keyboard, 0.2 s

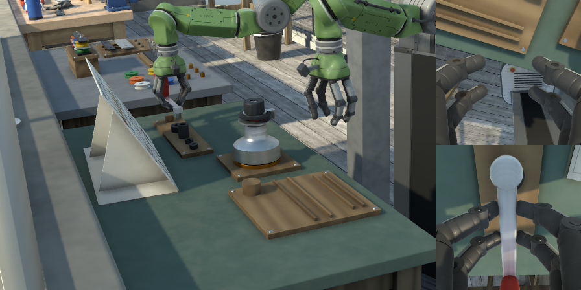R -178 602 2037, -1 100 0, -95 -1 -32, 11, tips 19 -14 145, 18 13 145, -18 13 145, -18 -14 145. L 221 518 1573, 0 100 0, -56 0 83, 46, tips 19 31 147, 18 -31 147, -18 -31 147, -18 32 147. Base. Camera 686, -3 34 94, 100 7 0

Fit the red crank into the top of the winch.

R> d20 r25 s25 x11
